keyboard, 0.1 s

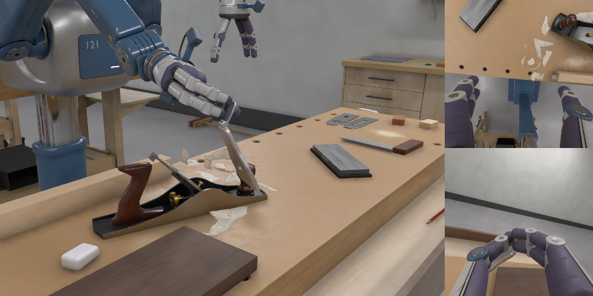R 1 146 665, 63 25 -73, -66 -34 -68, 0, tips 0 -16 149, 12 -3 137, -12 -3 137. L 29 122 1167, 0 100 0, -63 0 -78, 126, tips 0 75 145, 12 -74 147, -12 -74 147. Camera 1337, 0 30 95, 100 -1 0

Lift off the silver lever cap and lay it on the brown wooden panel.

R> a7 f6 s18 e2 l1 index 0 -3 -1 middle 0 -3 -2
